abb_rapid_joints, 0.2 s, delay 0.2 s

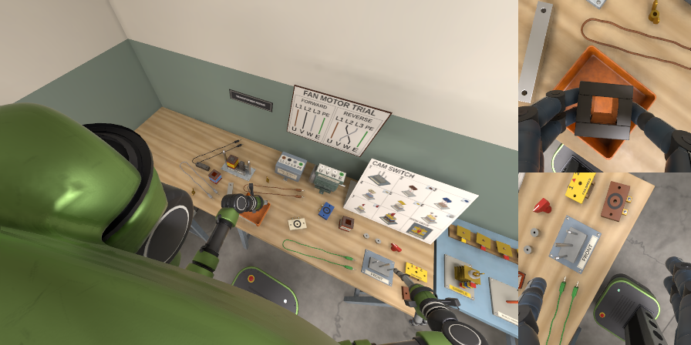R joints 52 -21 123 45 -86 91, 339 -401 196, 22 -14 -97, -80 -59 -10, 126, tips 0 -75 146, 12 74 147, -12 74 147. L joints 10 -24 109 36 -54 92, 407 244 101, 32 20 -93, 55 -83 0, 44, tips 0 30 145, 12 -31 146, -12 -31 146. Torso joints 841. Camera 92 34 983, 46 26 -85, 50 -87 0
T_ROB_R: MoveAbsJ [51.6,-20.9,123.2,45.1,-86.4,91.1], vmax, fine, tool0;
T_ROB_R: g_MoveTo 126.1;
T_ROB_R: Set_thumb [0.0,-74.9,145.6];
T_ROB_R: Set_index [11.5,73.7,146.7];
T_ROB_R: Set_middle [-11.5,73.7,146.7];
T_ROB_L: MoveAbsJ [9.6,-24.0,109.1,35.8,-54.2,92.4], vmax, fine, tool0;
T_ROB_L: g_MoveTo 44.3;
T_ROB_L: Set_thumb [0.0,30.4,144.7];
T_ROB_L: Set_index [11.5,-30.9,146.5];
T_ROB_L: Set_middle [-11.5,-31.0,146.5];
Set_torso [840.9];

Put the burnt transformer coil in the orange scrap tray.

T_ROB_R: Set_index [11.5,73.6,146.8];
T_ROB_R: Set_middle [-11.5,73.6,146.8];
T_ROB_L: MoveAbsJ [8.8,-23.3,106.5,36.2,-52.2,92.0], vmax, fine, tool0;
T_ROB_L: g_MoveTo 29.1;
T_ROB_L: Set_thumb [0.0,11.3,139.6];
T_ROB_L: Set_index [11.5,-13.7,142.4];
T_ROB_L: Set_middle [-11.5,-14.4,142.4];
